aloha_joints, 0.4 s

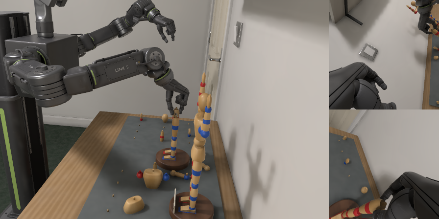R joints 94 49 -81 88 78 -66 6, 624 -224 192, 9 -14 -99, 85 53 0, 10, tips 13 22 105, 13 51 106, 6 38 52, -8 35 47, -18 35 43. L joints 116 56 -82 109 83 -63 17, 542 167 371, 42 1 -91, -72 61 -33, 17, tips 13 -19 104, 12 -60 105, 6 -37 62, -8 -33 55, -18 -33 50. Torso joints 586. Base. Camera 672 -1070 538, -10 92 -38, 99 13 6
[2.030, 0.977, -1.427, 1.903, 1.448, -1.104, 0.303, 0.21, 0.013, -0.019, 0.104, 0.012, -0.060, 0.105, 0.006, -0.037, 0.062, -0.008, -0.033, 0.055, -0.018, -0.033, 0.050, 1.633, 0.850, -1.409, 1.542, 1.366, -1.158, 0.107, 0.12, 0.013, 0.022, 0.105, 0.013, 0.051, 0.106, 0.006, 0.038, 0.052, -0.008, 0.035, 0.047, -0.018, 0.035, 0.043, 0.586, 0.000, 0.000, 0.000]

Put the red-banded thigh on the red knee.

[2.030, 0.977, -1.427, 1.902, 1.448, -1.103, 0.302, 0.21, 0.013, -0.020, 0.104, 0.012, -0.060, 0.105, 0.006, -0.037, 0.062, -0.008, -0.033, 0.055, -0.018, -0.033, 0.049, 1.627, 0.852, -1.408, 1.535, 1.367, -1.147, 0.098, 0.00, 0.014, 0.035, 0.102, 0.014, 0.038, 0.102, 0.006, 0.038, 0.052, -0.008, 0.035, 0.048, -0.018, 0.035, 0.043, 0.586, 0.000, 0.000, 0.000]
